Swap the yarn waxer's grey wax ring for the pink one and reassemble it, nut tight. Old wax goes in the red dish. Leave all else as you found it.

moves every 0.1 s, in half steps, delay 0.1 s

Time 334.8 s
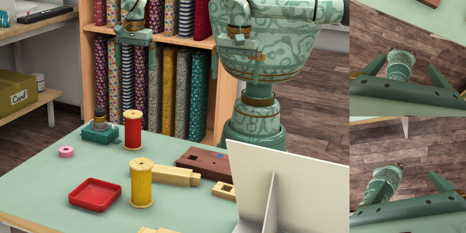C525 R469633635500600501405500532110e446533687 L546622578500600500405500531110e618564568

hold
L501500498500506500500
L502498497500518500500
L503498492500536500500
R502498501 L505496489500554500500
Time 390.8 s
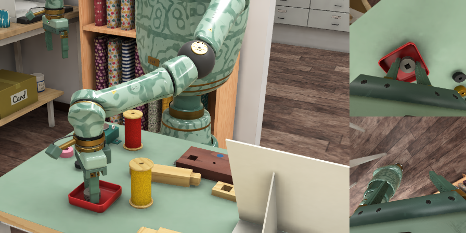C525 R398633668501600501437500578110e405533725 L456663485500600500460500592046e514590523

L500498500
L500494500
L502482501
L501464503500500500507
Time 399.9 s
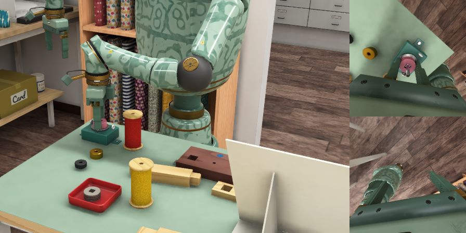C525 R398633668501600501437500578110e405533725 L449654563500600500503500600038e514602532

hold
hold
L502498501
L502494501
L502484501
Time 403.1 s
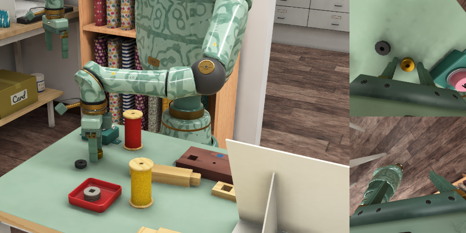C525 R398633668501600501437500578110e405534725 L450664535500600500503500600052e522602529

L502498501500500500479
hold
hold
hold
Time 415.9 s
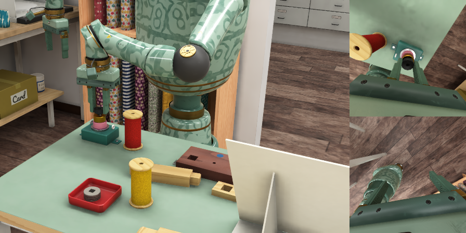C525 R398633668501600500437500578110e405534725 L449643564500600500410500544029e512595527

L501504498500616500500e503514509
L501504498500614500500
L499504497500614500500
L499502497500616500500e502514511
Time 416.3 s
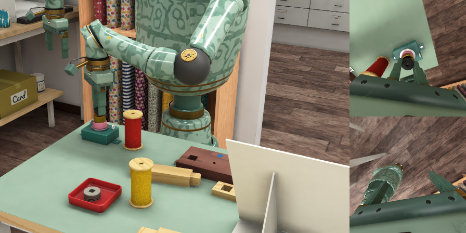C525 R398633668501600500437500578110e405534725 L449643564500600500461500592029e512596528

L499502497500616500500
L499502497499616502500
L499502497499616502500e505514511
L499502497500616500500
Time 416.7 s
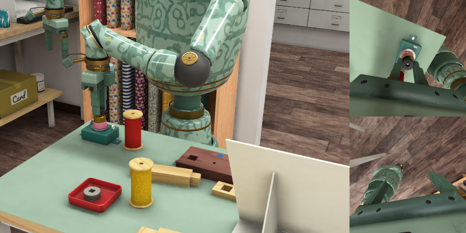C525 R398633668501600500437500578110e405533725 L449643564500600500550500587029e513599531

L499502497500614500500
L499502497500614500500e503514509
L499502497500616500500
L499502497500616500500
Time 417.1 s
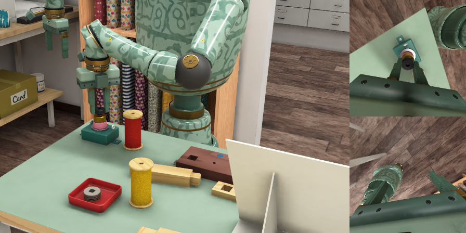C525 R398633668501600500437500578110e405534725 L449643564500600500597500523029e513601532

L499502497500616500500e504512512
L499502497500614500500
L499502497500614500500
L499502497500616500500e501514513
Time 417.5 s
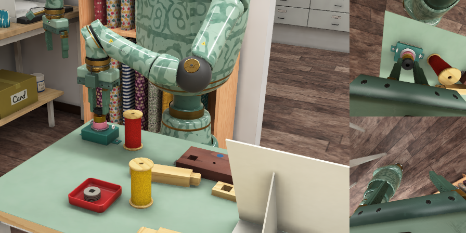C525 R398632668501600500437500578110e405533725 L449644564500600500588500453029e514603534

L499502497500616500500
L499502497500616500500
L498502496500616500500e501514516
L498502496500616500500
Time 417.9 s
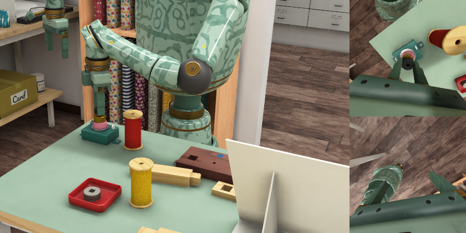C525 R398633668501600500437500578110e405534725 L449644564500600500526500403029e514605536

L497502498499614502500
L497500498499614502500e501514516
L497500498499612502500
L497500498499596502500
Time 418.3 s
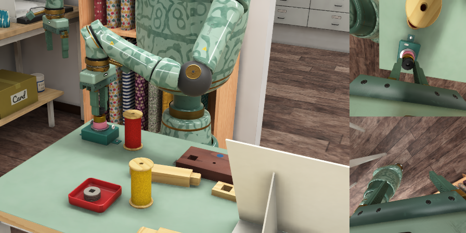C525 R398633668501600500437500578110e405534725 L449644564500600500439500421029e515608539

L497500498499574502511e501510513
L497500498500544500500
L498500499500516500500
L500498500499478502500
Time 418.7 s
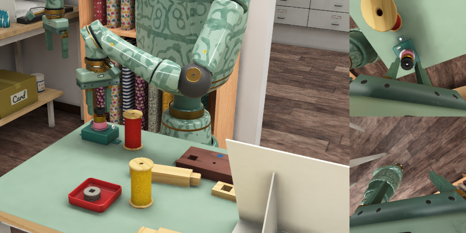C525 R398633668501600501437500578110e405533725 L449644563501600500411501455040e515609541

L502498501499446502500
L502500501500416500500e500494493
L502500501500398500500
L502500501502388501500
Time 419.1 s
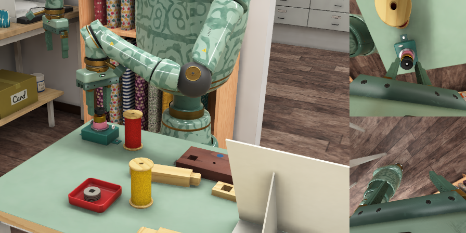C525 R398633668501600501437500578110e405533725 L449644563500600500438500421040e514608539

L501498498502386501500e501490488
L501500498500386500500
L500500500500388500500
L500500500500388500500e498490489
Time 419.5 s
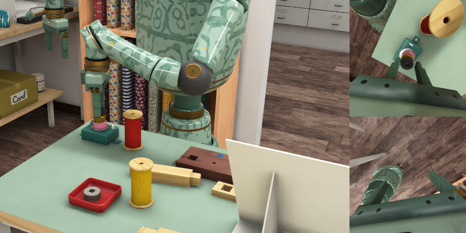C525 R398632668501600501437500578110e405533725 L449644563500600500505500400040e514606537

L502498501500386500500
L502500501500386500500e498492492
L500498500500388500500
L500500500500388500500e498490492
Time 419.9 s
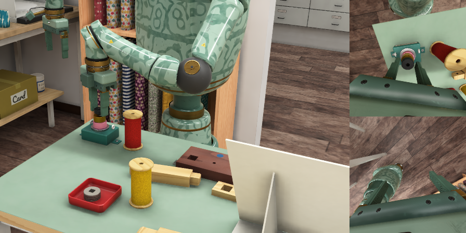C525 R398633668501600501437500578110e405534725 L449644563500600500582500443040e514603534

L502500501500386500500
L502500501500386500500e498492492
L500498500500386500500
L500498500501388498500e497492493
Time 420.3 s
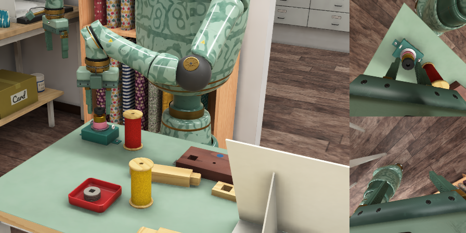C525 R398633668501600500437500578110e405534725 L449644563500600500598500521040e513601532

L500498500500388500500
L502500501500388500500
L503500499500386500500e500490493
L501498498500386500500
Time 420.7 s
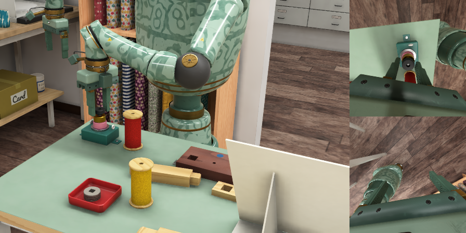C525 R398633668501600501437500578110e405533725 L449644563500600500561500579040e513599531

L500500500500386500500
L500500500500388500500e498492492
L502500501500388500500
L502498501500386500500
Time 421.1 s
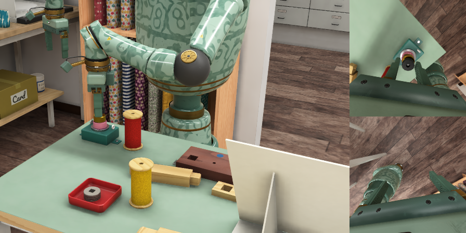C525 R398633668501600500437500578110e405534725 L449644563500600500484500599040e512597529

L500498500500386500500e499492494
L500498500500388500500
L502498501500390500500
L502498501500402500500e501492496
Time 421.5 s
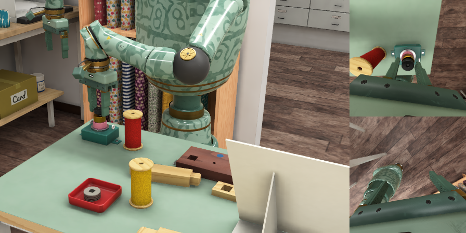C525 R398633668501600501437500578110e405534725 L449644563500600500417500556040e512595528

L502500501500420500500
L500500500500450500500
L500500500500478500500
L500500500500494500500
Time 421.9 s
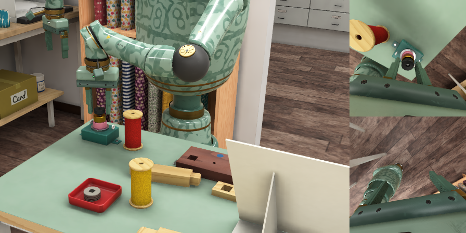C525 R398633668501600501437500578110e405533725 L449644563501600500400501502040e511593527

hold
hold
L502498501499500502460
hold
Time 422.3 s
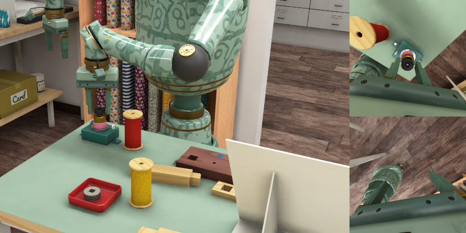C525 R398633668501600501437500578110e405533725 L449644563500600500400500499040e511593527

hold
hold
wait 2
L500500500500528500500
L500500500500558500500
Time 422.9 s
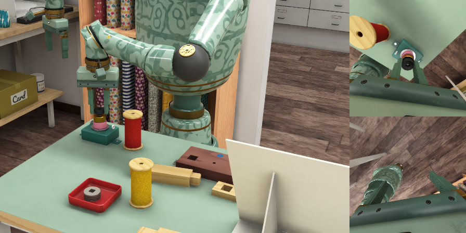C525 R398633668501600501437500578110e405533725 L449644563500600500400500506029e512593527

L500500500500586500500e504512505
L500500500500604500500
L500500500500612500500
L501500498500614500500e504512508
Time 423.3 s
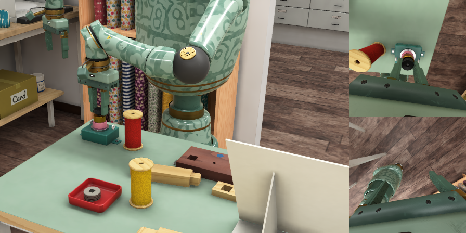C525 R398633668501600501437500578110e405534725 L449644563500600500427500568029e512595528

L501500498500614500500
L501500498500614500500
L501500498500614500500e502512508
L501500498500614500500
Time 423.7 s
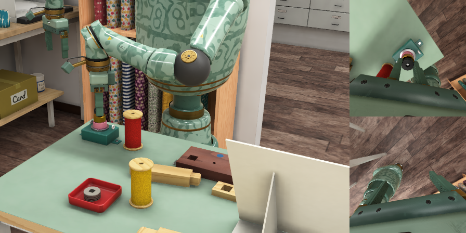C525 R398633668501600500437500578110e405534725 L449644564500600500490500600029e513597529

L501500498500614500500
L501500498500614500500e503510509
L499500497500614500500
L499500497500614500500e502512511
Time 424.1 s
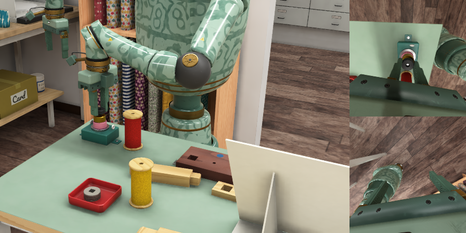C525 R398632668501600501437500578110e405534725 L449644564500600500566500575029e513599531

L499500497500614500500
L499500497500614500500
L499500497500614500500e500512510
L499500497500614500500
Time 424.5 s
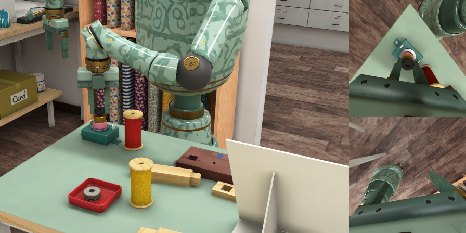C525 R398633668501600500437500578110e405534725 L449644564500600500600500502029e514601532

L499500497500614500500
L499498497500614500500e500510510
L498498496498614499500
L498498496500616500500
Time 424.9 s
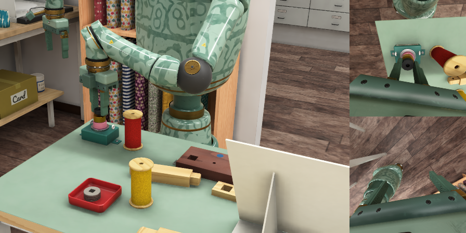C525 R398633668501600500437500578110e405534725 L449644564500600501570500428029e514604534

L498498496499614502500e501512513
L498498496499614502500
L497498498499614502500
L497498498499614502500e500512514
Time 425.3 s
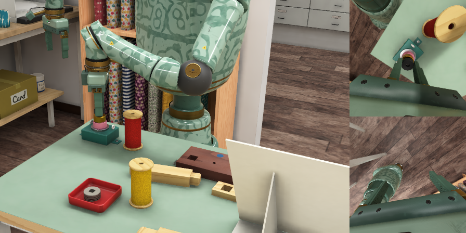C525 R398633668501600500437500578110e405534725 L449644564500600500495501400029e515606537

L497498498499614502500
L497498498499612502500
L497498498499594502500e503512514
L497498498499572502511
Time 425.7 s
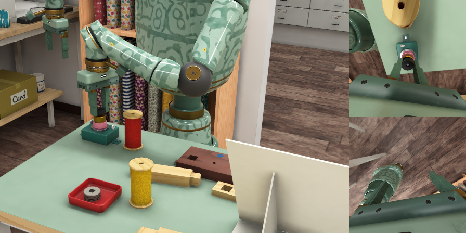C525 R398632668501600501437500578110e405534725 L449644564501600500420501440029e515608540

L497498498499542502500
L500500500502514501500
L502500501502478501500
L502498501500446500500
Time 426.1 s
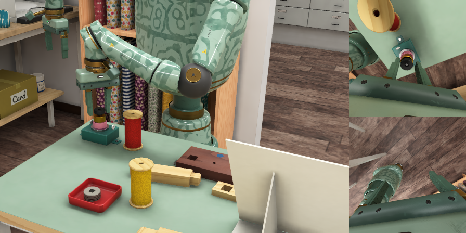C525 R398633668501600501437500578110e405534725 L449644563500600500413500450040e515609540

L500498500500416500500e498492492
L500500500500396500500
L502500501500388500500e500492490
L502498501500388500500
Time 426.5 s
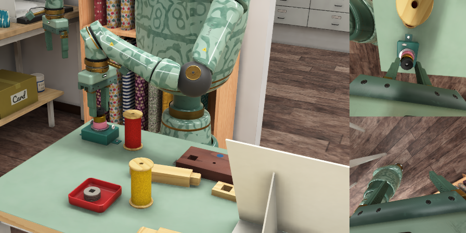C525 R398633668501600501437500578110e405534725 L449644563500600500455500410040e515607539

L502500501500388500500
L500500500500386500500e500490490
L500500500500386500500
L500498500500386500500e498492492
